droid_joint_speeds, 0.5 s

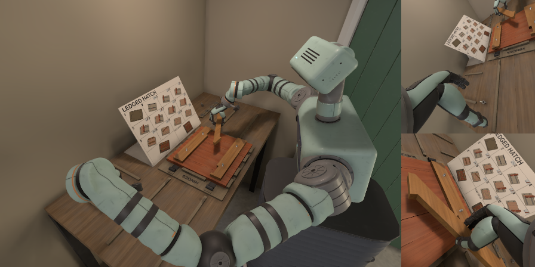R joints 52 75 -33 130 91 -97 83, 467 -232 105, -12 -2 -99, 98 16 -12, 21, tips 14 18 105, 18 51 106, 4 52 104. L joints 68 60 -11 68 124 -116 -1, 615 358 213, 1 -1 -100, -58 82 -1, 74, tips 12 4 104, 18 -82 105, 3 -83 105. Torso joints 164. Base. Camera 287 649 713, 23 -76 -60, -95 -30 1

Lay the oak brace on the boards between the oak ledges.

[0.03, -0.01, -0.02, 0.01, 0.01, -0.03, 0.03, 0.92, 0.000, 0.000, 0.000, 0.000, 0.000, 0.000, 0.000, 0.000, 0.000, -0.01, 0.01, 0.01, -0.01, 0.01, 0.00, -0.01, 0.08, 0.000, 0.000, 0.000, 0.000, 0.000, 0.000, 0.000, 0.000, 0.000, 0.000, -0.024, 0.034, -0.001]
